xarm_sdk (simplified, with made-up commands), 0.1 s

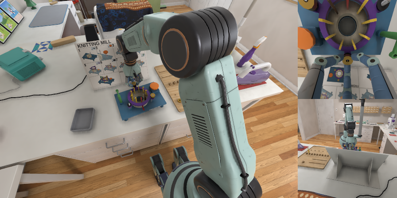R 517 138 124, 0 0 -100, 41 91 0, 21, tips 0 -18 146, 17 10 146, -16 9 146. Camera 50 189 642, 53 -16 -83, -30 -96 0
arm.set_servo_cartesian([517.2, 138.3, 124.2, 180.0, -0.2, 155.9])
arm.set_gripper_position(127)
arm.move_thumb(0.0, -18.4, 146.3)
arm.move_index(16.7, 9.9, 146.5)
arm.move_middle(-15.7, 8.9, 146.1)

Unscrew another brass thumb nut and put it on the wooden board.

arm.set_servo_cartesian([517.2, 138.3, 127.2, 180.0, -0.2, 155.9])
arm.set_gripper_position(39)
arm.move_thumb(0.0, -7.8, 141.8)
arm.move_index(2.6, 2.0, 139.1)
arm.move_middle(-2.5, 1.6, 139.2)
